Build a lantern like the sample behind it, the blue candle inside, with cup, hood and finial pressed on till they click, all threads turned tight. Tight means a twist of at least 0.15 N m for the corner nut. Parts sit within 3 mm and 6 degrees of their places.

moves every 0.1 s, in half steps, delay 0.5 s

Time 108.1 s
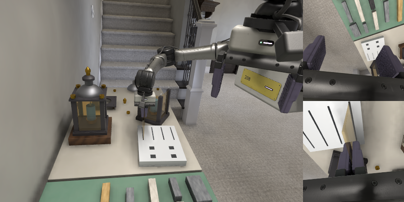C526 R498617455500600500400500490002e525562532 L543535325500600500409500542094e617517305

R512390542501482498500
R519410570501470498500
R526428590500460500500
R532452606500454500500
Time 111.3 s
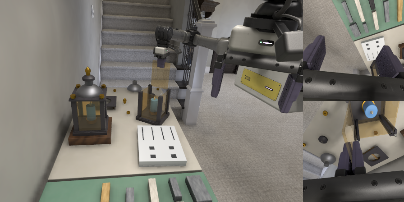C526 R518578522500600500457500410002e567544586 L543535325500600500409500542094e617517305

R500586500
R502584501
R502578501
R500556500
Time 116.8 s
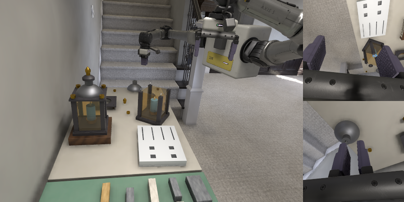C526 R493596596500600500474500404016e531548668 L551535406500600500403500525094e628517399

hold
hold
hold
R499502497500502500536
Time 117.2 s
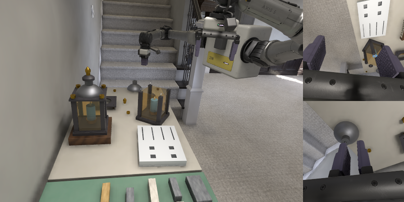C526 R493596595500600500474500404016e531548667 L551535406500600500403500525094e628517399

R490508487500508500500
R478516475500514500500
R463530455500526500500
R449542438500536500500
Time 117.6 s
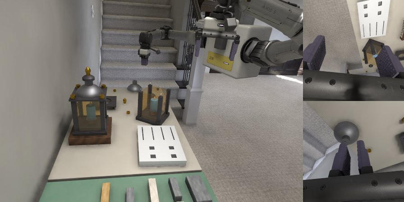C526 R493596595500600500474500404016e531548668 L551535406500600500403500525094e628517399

R438550422500544500500
R431554415499550502500
R429558414499552502500
R427560413500554500500e444536403
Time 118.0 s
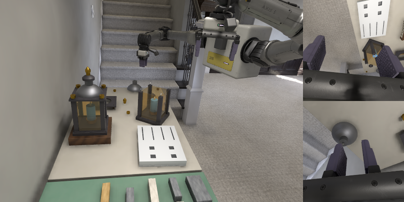C526 R488600590500600500463500407040e525551663 L551535406500600500403500525094e628517399

R428558411500554500500e450532397
R426556410499552502500
R428558411499552502500
R430556416501550503500
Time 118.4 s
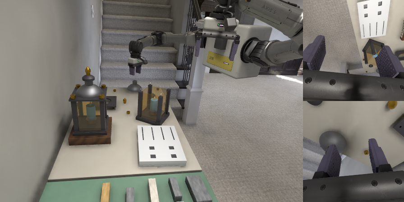C526 R474612573500600500433500426052e511559645 L551535406500600500403500525094e628517399

R442548428501544503500
R453536444499534502500
R468524464499524502500
R479514478499514502500
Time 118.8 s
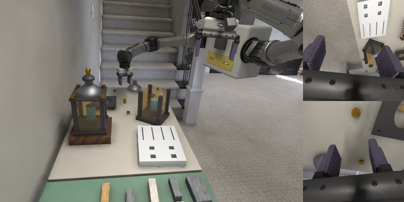C526 R458624553501600500410501457052e502567622 L551535406500600500403500525094e628517399

R490506489500506500500
R496502498500502500500
hold
hold
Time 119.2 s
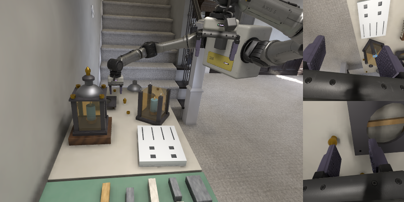C526 R448633541500600500402501483052e500572603 L551535406500600500403500525094e628517399

R500518500500500500497
R498536499500500500494
R500546500
R502546501499500502492
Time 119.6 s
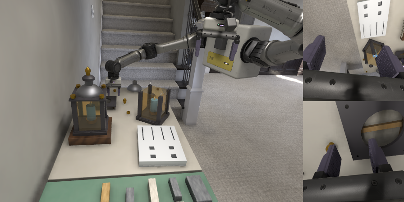C526 R447634540500600500401500485052e500572600 L551535406500600500403500525094e628517399

R499542502
R499536502
R500520500
hold
